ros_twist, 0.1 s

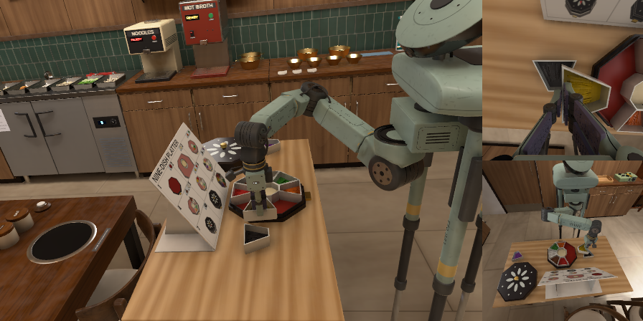R 619 55 112, -2 -1 -100, 8 -100 0, 3. Base. Camera 528 910 731, 13 -88 -46, -99 -10 -10

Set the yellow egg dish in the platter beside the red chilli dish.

twist: {linear: {x: 0.152, y: -0.231, z: 0.003}, angular: {x: -0.05, y: -0.03, z: -1.60}}
gripper: {position: 0.000}
cmd_vel: {linear: {x: 0.000, y: 0.000}, angular: {z: 0.00}}
